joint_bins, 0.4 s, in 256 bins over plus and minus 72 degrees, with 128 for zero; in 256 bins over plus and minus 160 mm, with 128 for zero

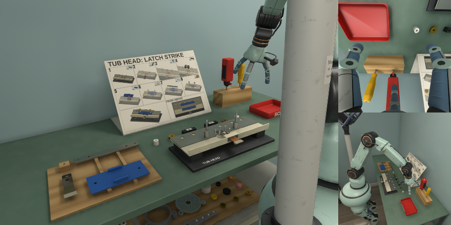R joints 33 21 104 18 39 -106, 462 -258 156, 25 1 -97, 48 87 13, 142, tips 0 -82 147, 71 41 146, -71 41 147. Torso joints 305. Base. Camera -227 493 422, 82 -43 -39, -48 -88 -4

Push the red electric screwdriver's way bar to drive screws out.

129 131 128 130 125 126 255 128 128 128 128 128 128 128 128 128 128 128 128 128
